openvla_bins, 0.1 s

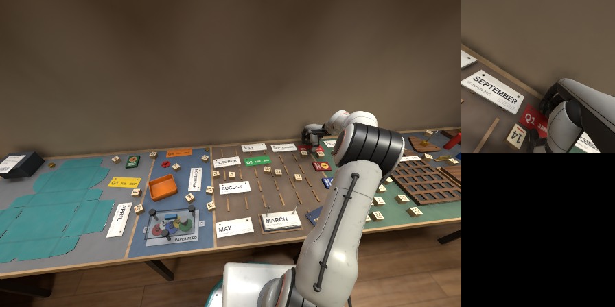R 434 -36 987, -1 72 69, -4 -69 72, 34, tips 22 28 162, 22 105 164, 9 62 106, -14 57 94, -31 56 84. Base. Camera 1433, 0 -72 -69

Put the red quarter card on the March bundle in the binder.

127 129 129 130 130 131 63 128 128 128 128 128 128 128 128 128 128 128 128 128 128 128 128 128 128
